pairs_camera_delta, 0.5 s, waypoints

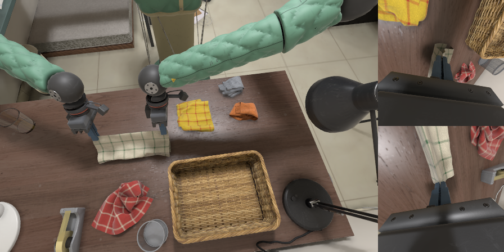R -340 38 691, 5 71 71, 7 70 -71, 2. L -93 16 697, 4 71 70, 7 70 -71, 2. Base. Camera 740, -1 -40 -92

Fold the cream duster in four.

R: position x=-3 y=-23 z=+49 rotation rx=-12.6 ry=+0.9 rz=-0.2 grip=-2 | L: position x=-3 y=-23 z=+49 rotation rx=-12.3 ry=+1.3 rz=-0.3 grip=-1 | base forward=+0 left=+0 turn_left=+0.0
